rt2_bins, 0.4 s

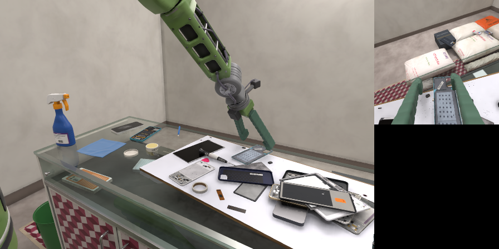R 912 -306 55, 61 -13 -78, -25 -97 -4, 88. Camera 95 -535 421, 78 52 -35, 55 -84 -2

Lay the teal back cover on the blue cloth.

0 137 112 122 122 130 120 95
